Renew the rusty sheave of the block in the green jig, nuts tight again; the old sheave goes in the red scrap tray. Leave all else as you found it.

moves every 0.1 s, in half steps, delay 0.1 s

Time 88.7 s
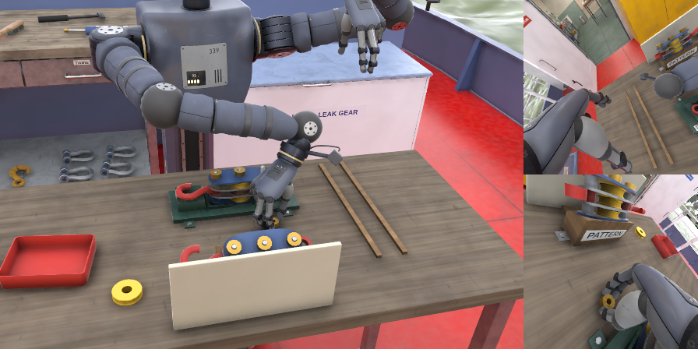C532 R511678481500600499430499428018t515529624i524562626m505563625r490543556l478542551e451616496 L554599532500600500465500594096t515512623i523394624m506394625r490460566l479461560e594592606

Rt500503499i500498499m500498499
Rt500499500i500501500m500501500
Rt500498500i500502500m500502500
Rt500497500i500504500m500504500
Rt500496500i500504500m500504500
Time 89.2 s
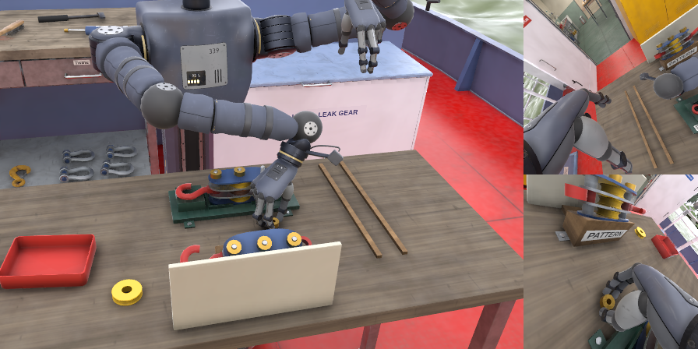C532 R512678481500600500430499428023t515527624i524563626m505565625r490543556l478542551e451616496 L554599532500600500465500594096t515512623i523394624m506394625r490460566l479461560e594592606

Rt500494500i499509500m500507500r500498504l500499504
Rt500496500m501505500r500499504l500499503
Ri500505500r500498507l501498505
Ri500501500r500499504l500500503
R500498500r499500503l500500503
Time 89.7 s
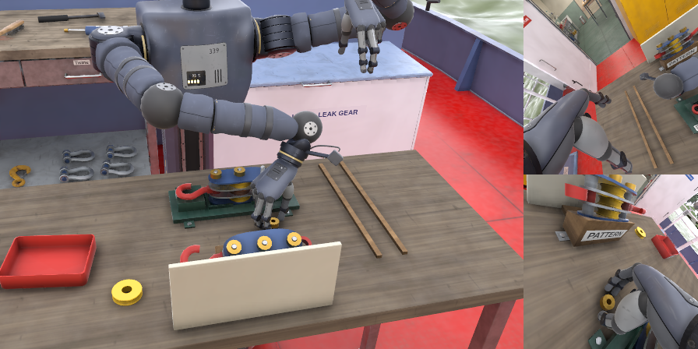C532 R512678481500600500430499428036t515522624i524573626m506572625r490541562l478540555e451616496 L554599532500600500465500594096t515512623i523394624m506394625r490460566l479461560e594592606

R500480500r500500502l500500502
R500460502500504500500r500500502
R496442506500524498500r500500502l500500501
R491434510500550500500r500500502l500500501e519446515
R487444513502574500500r500499501e533426526
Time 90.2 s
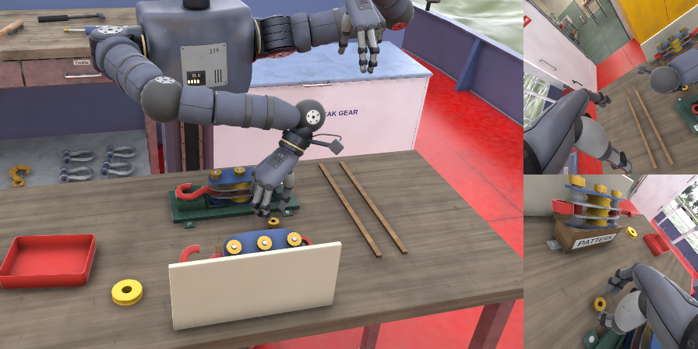C532 R511668482500600500422500437036t515521624i524572626m506572625r490541565l478540558e451612496 L554599532500600500465500594096t515512623i523394624m506394625r490460566l479461560e594592606

R485458517500592500500e536430532
R483468519500600500500l501499501e530448530
R483470519500600500500e521460523
R483470517502600500500e505472510
R483470517502600500500e484488491
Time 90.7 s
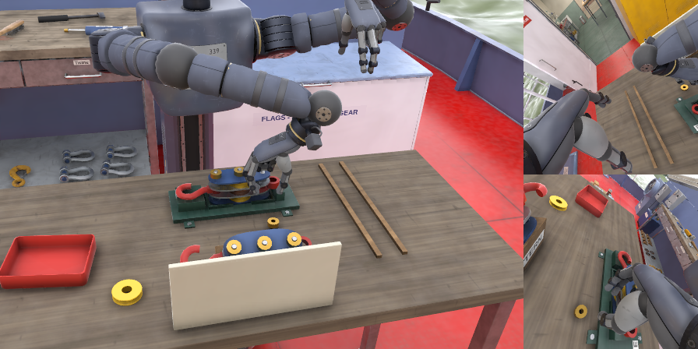C532 R507658487500600499402500518036t515521624i524572626m506572625r490540566l479539559e459597503 L554599532500600500465500594096t515512623i523394624m506394625r490460566l479461560e594592605

R481474519502600500500e458506467
R479478521502600500500e429528448
R477484521500600500500e411526443
R475490523500600500500e399508448
R474496529502602500500
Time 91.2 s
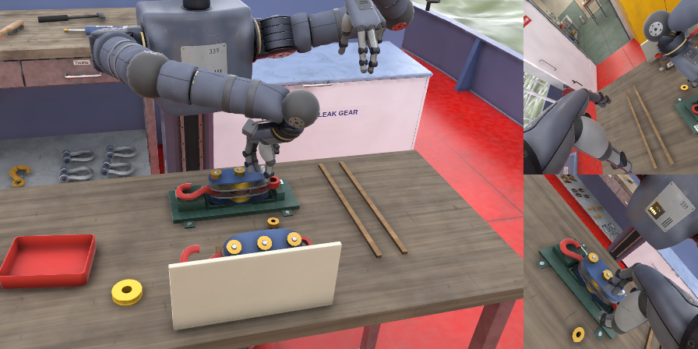C532 R502652492500600499454501589036t515521624i524572626m506572625r490540566l479539559e446598494 L554599532500600500465500594096t515512623i523394624m506394625r490460566l479461560e594592606

R474498531502602498500
R472500530500600498500
R472502528500600498500
R472502530500602498500
R472502530500598498500
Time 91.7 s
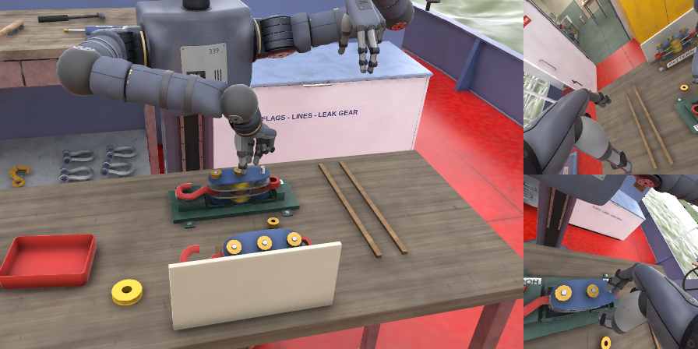C532 R496652500499600500544501590036t515521624i524572626m506572625r490540566l479539559e415594486 L554599532500600500465500594096t515512623i523394624m506394625r490460566l479461560e594592606

R476502527500586498500
R483504521502572498500
R491504512502542498500
R498502504
R500500500500502500500
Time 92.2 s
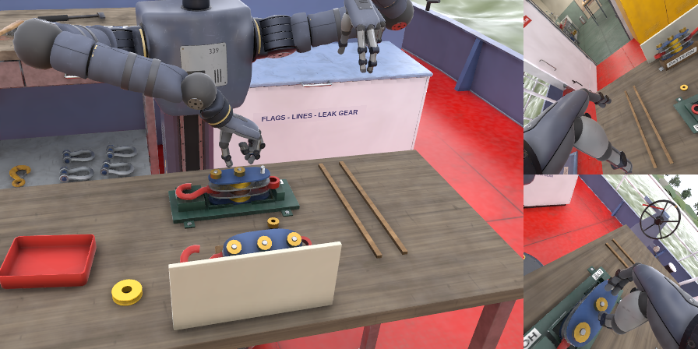C532 R491652505500600500587500548036t515521624i524572626m506572625r490540566l479539559e395583490 L554599532500600500465500594096t515512623i523394624m506394625r490460566l479461560e594592605

R500500500
hold
hold
hold
R500500498
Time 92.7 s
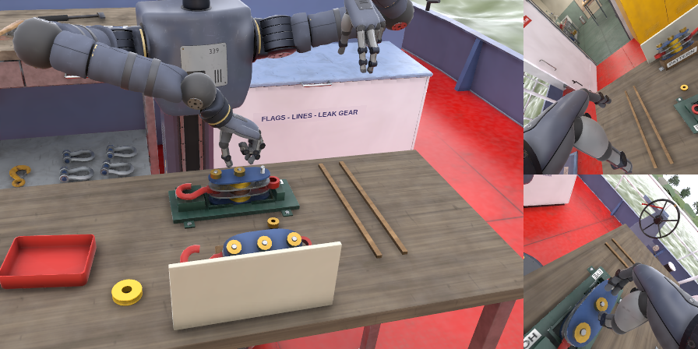C532 R491652505500600500588500548036t515521624i524572626m506572625r490540566l479539559e395583491 L554599532500600500465500594096t515512623i523394624m506394625r490460566l479461560e594592605

hold
R500500498
R500500500
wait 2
R500514502
R500526502
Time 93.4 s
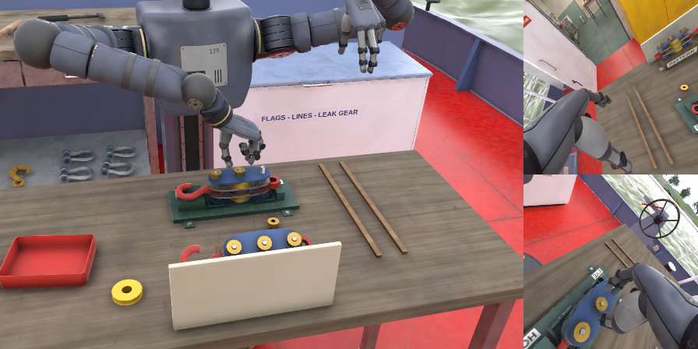C532 R491652505500600500588500548036t515521624i524572626m506572625r490540566l479539559e395583491 L554599532500600500465500594096t515512623i523394624m506394625r490460566l479461560e594592605

R498530502
R498524502
R500514502
R500504500
hold
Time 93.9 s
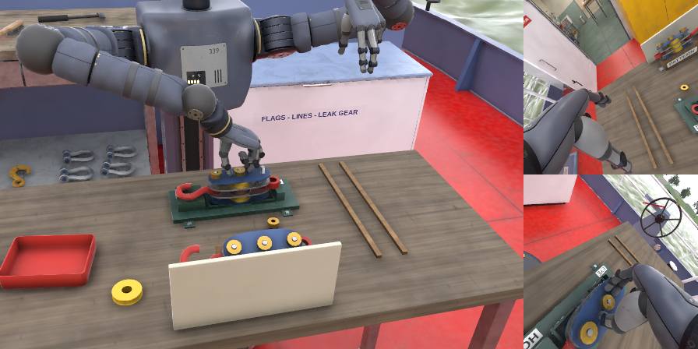C532 R491658505500600501588500548036t515521624i524572626m506572625r490540566l479539559e396585490 L554599532500600500465500594096t515512623i523394624m506394625r490460566l479461560e594592605

hold
Rt500504500i500495500m500496500
Rt500505500
Ri500494500m500496500
Rt500504500i500494500m500496500
Rt500504500i500494500m500496500
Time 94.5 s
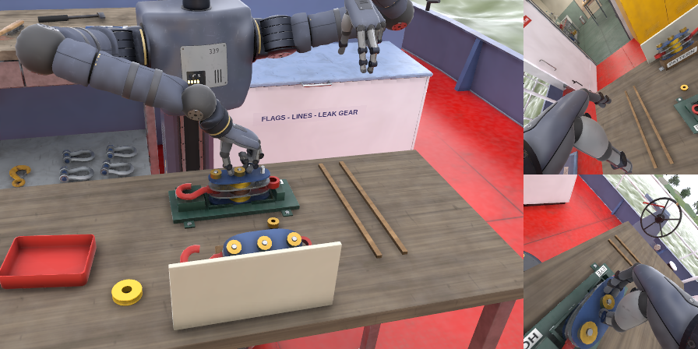C532 R491658505500600500588500548027t515526624i524567626m506568625r490540566l479539559e396585489 L554599532500600500465500594096t515512623i523394624m506394625r490460566l479461560e594592605

Rt500504500i500494500m500496500
Rt500499500i500499500m500495500
Rt500505499i499496499m500498499
Rt501516495i499491497m500494497r500501498l500500498
Rt502522493i498489496m500492496r500500497
R500500500500494500500t502520494r500500497l501500497
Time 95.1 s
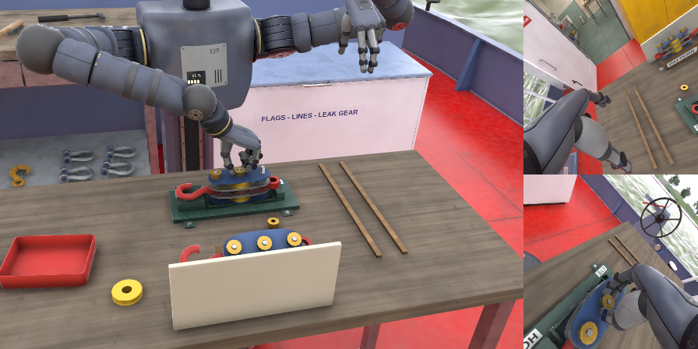C532 R491658505500600500588500548019t515529624i524562626m506564625r490540565l479539558e396585489 L554599532500600500465500594096t515512623i523394624m506394625r490460566l479461560e594592605

R500500500500466500500i498489497m499491497r500500497
R500500500500436500500r500500497l501501498
R500500500500412500500r500500497l500500498
R500500500500400500500
R500500502500394500500t499519494i498490496r500500497l500500498
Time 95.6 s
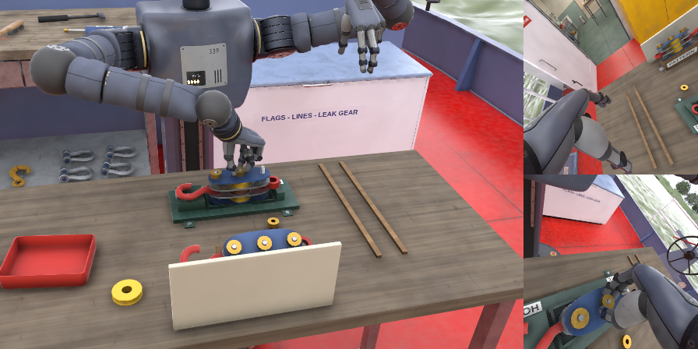C532 R491658505500600500553500585018t517530624i524561626m505563625r490540560l479539555e402594486 L554599532500600500465500594096t515512623i523394624m506394625r490460566l479461560e594592605

R500500502500394500500t499521493i498488496m501491496l500501498
R500500502500394500500t499525491i498487495m500490495r500501498l500501498
R500500502498392500500t500527489i497487495m500489495
R500500502498392502500r500501499l500501499
R502500504498394502500r499501499l500501499
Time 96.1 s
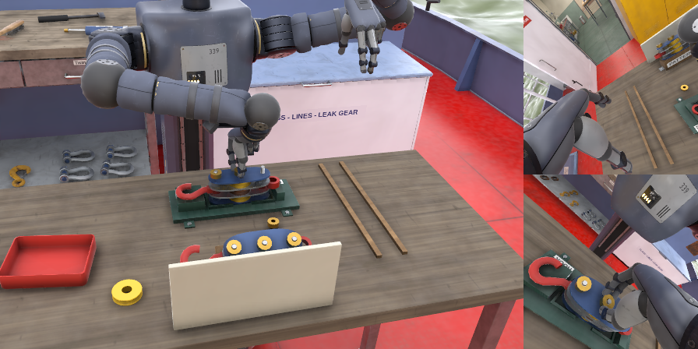C532 R491658505501600500459500591017t516530624i524560625m505563624r490541558l479540552e425601487 L554599532500600500465500594096t515512623i523394624m506394625r490460566l479461560e594592605

R502500504498394500500t500527490e568468528
R502500504498394500500e560438536
R500500504498394502500t499526490i498486495r500501499l500501499e546440535
R500500504498392502500e527474520
R498500504500392500500
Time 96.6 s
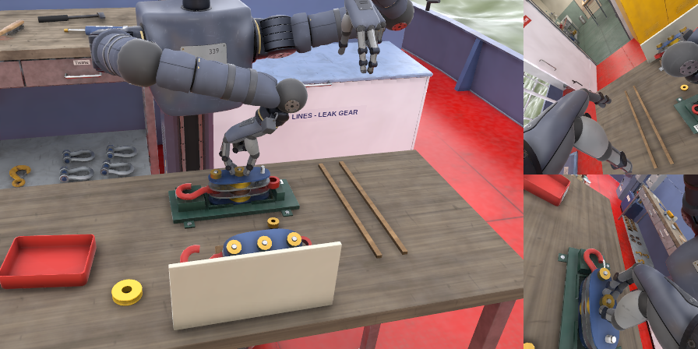C532 R491658505500600500402500518017t517530624i524561625m505562624r490542556l478542551e442592494 L554599532500600500465500594096t515512623i523394624m506394625r490460566l479461560e594592605

R498500502500394498500
R498500504498394498500t498526490r500501500e493450514
R498500504498392500500e485434517
R498500502498392500500
R498500502500392500500
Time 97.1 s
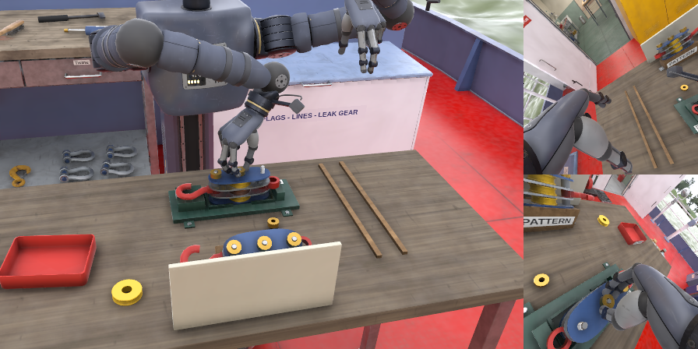C532 R491658505500600500430500429017t516531624i525561625m505563625r490543556l478542551e441583497 L555599532500600500465500594096t515512623i523394624m506394625r490460566l479461560e594592606

R496500502500392500500
R496502502500394500500
R496502502500394498500
R496500500500392498500
R496502500500392498500
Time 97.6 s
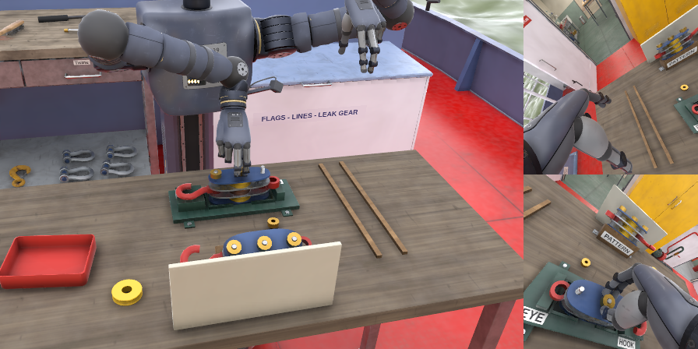C532 R492658505500600500519500402017t515531624i525561625m505564625r490543556l478542551e425579493 L555599532500600500465500594096t515512623i523394624m506394625r490460566l479461560e594592606

R496502500502394500500
R496502500502396500500
R496502500500402498500
R498500498500434496500
R498500498500472496500
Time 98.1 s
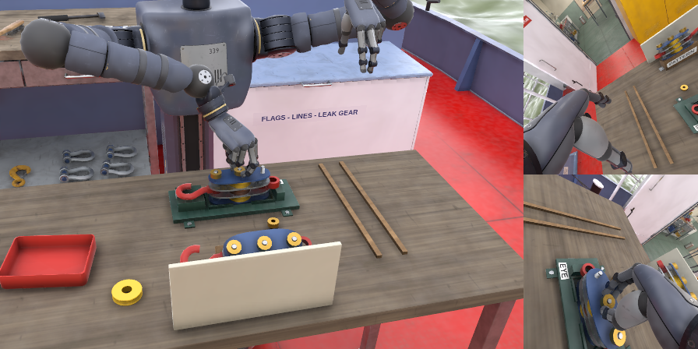C532 R491658505499600500589500455017t515531624i525561625m505564625r490543556l478542551e399583490 L554599532500600500465500594096t515512623i523394624m506394625r490460566l479461560e594592606

hold
hold
R498502498502502500500t500522492i497488496m500489496
R498502498502506500500t500509497i499495498m500495498
R498502498500512500500t500499500i500501500m500501500
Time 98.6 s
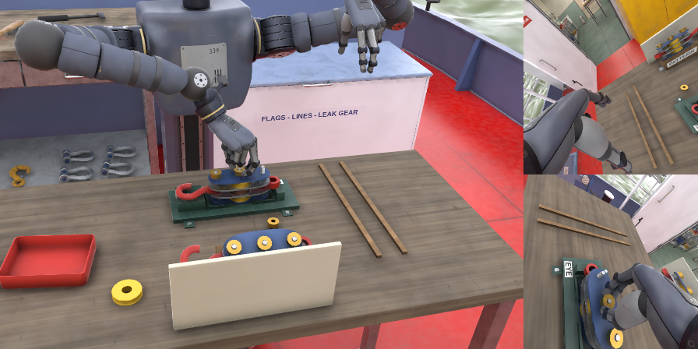C532 R491658505500600500592500460017t515531624i525561625m505564625r490543556l478542551e396584490 L554599532500600500465500594096t515512623i523394624m506394625r490460566l479461560e594592606

R498502500500522500500t500498500i500502500m500502500
R498502500500548500500t500498500i500503500m500503500e538488500
R498502500500576500500t500497500i500503500m500504500
R500500500500596500500t500496500i499506499m500505500r500498503l500498503
R502498502500606500500m501502500r500497504l500499503e608482510
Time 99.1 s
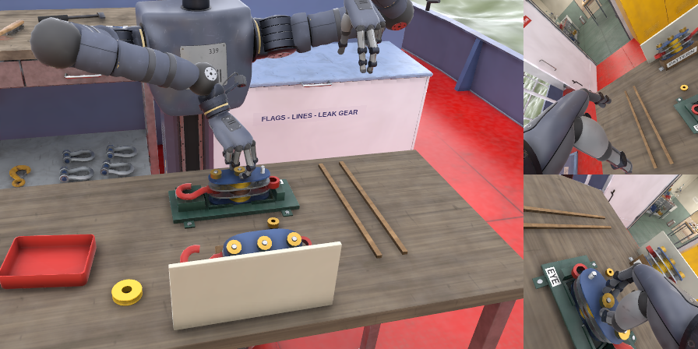C532 R491659505500600500566500425025t515527624i525565626m505568625r490543556l478542551e404582490 L554599532500600500465500594096t515512623i523394624m506394625r490460566l479461560e594592605

R502498502500610500500i499504500r500498506l501498506
R500500502500612500500l501500504
R500500502500614500500i499500500l500500503
R500500500500614502500r500500502l500500502e585512521
R500500500500612502500r500500502e571504524
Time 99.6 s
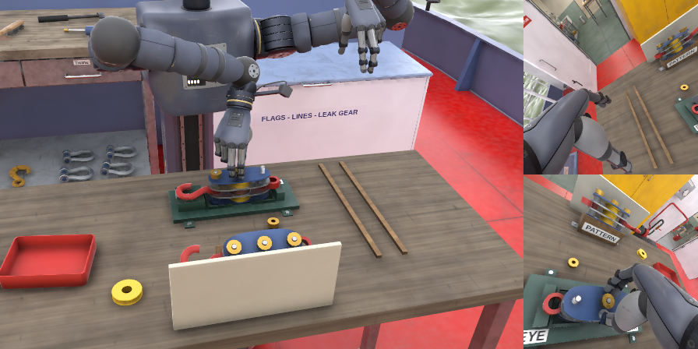C532 R491658505501600500470500404031t514524624i524570625m506569625r490540563l478540557e430581493 L554599532500600500465500594096t515512623i523394624m506394625r490460566l479461560e594592605

R498500500500612502500r500500502
R500500502500612500500r500500502l500500501e534540500
R500502500500612500500e517566485
R498502498500610500500
R498502498500610500500l501499501e498524492
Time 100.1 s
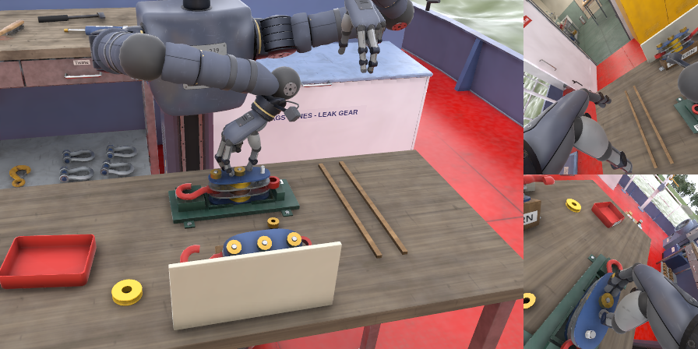C532 R491658505500600500403500477031t514524624i524570625m506569625r490540566l478540559e443590495 L554599532500600500465500594096t515512623i523394624m506394625r490460566l479461560e594592605

R500500500500610500500
R500498502500612500500
R498500500500612500500
R498500498500612500500
R498500498500610500500
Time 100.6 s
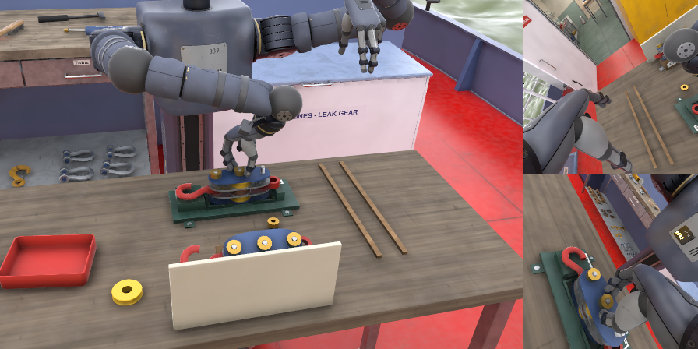C532 R491659505499600500430500572031t514524624i524570625m506569625r490540566l479539560e438595491 L554599532500600500465500594096t515512623i523394624m506394625r490460566l479461560e594592606

R498500500500610498500
R498500502498612498500
R498500500498612500500
R498500500500612500500
R498498500500612498500
